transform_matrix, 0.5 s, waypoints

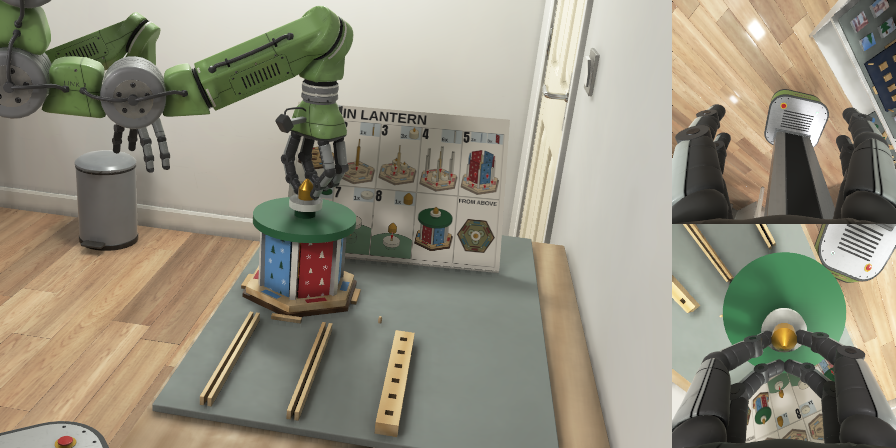R 496 -329 205, 0 0 -100, -34 94 0, 21, tips 18 -18 146, 18 19 146, -18 6 142, -18 -6 142. L 346 171 124, 0 0 -100, 20 -98 0, 126, tips 18 74 147, 18 -74 147, -18 -74 147, -18 74 147. Base. Camera -129 -1457 657, 48 80 -37, 87 -49 7
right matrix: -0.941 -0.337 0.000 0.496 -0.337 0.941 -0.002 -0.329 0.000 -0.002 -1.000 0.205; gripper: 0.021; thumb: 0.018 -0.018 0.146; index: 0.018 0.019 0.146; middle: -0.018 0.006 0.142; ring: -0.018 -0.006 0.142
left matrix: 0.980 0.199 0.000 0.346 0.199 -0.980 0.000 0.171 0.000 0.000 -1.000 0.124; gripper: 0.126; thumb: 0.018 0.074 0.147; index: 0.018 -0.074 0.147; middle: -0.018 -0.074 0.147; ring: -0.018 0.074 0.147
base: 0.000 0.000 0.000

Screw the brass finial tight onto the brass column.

right matrix: -0.731 0.682 0.002 0.493 0.682 0.731 -0.005 -0.347 -0.005 -0.002 -1.000 0.205; gripper: 0.007; thumb: 0.018 -0.007 0.142; index: 0.018 0.003 0.140; middle: -0.018 0.003 0.140; ring: -0.018 -0.003 0.140
left matrix: 0.981 0.194 0.002 0.345 0.194 -0.981 -0.002 0.171 0.002 0.003 -1.000 0.124
